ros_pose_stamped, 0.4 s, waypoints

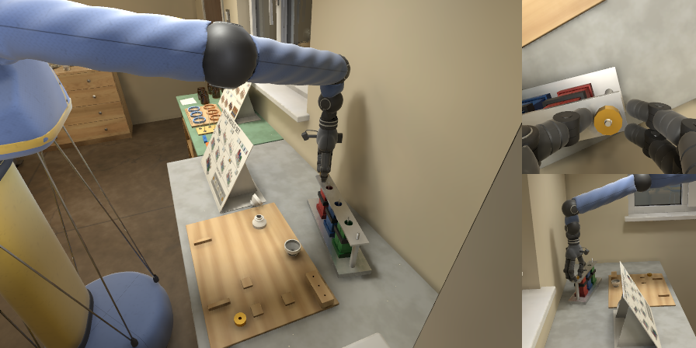R 961 -250 896, 0 -1 -100, 51 86 -1, 37, tips 0 -30 176, 15 29 178, -15 29 179. Base. Camera 462 -1011 1471, 27 79 -54, 94 -34 -4
pose: {position: {x: 0.9614, y: -0.2503, z: 0.8963}, orientation: {x: -0.266, y: -0.964, z: 0.005, w: 0.000}}
gripper: {position: 0.0367}
thumb: {thumb_x: 0.0000, thumb_y: -0.0303, thumb_z: 0.1765}
index: {index_x: 0.0152, index_y: 0.0286, index_z: 0.1778}
middle: {middle_x: -0.0152, middle_y: 0.0293, middle_z: 0.1786}
base: {forward: 0.0000, left: 0.0000, turn_left: 0.000}

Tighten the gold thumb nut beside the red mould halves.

pose: {position: {x: 0.9622, y: -0.2504, z: 0.8973}, orientation: {x: 0.155, y: -0.988, z: 0.004, w: 0.003}}
gripper: {position: 0.0370}
thumb: {thumb_x: 0.0000, thumb_y: -0.0302, thumb_z: 0.1764}
index: {index_x: 0.0152, index_y: 0.0287, index_z: 0.1777}
middle: {middle_x: -0.0152, middle_y: 0.0294, middle_z: 0.1786}
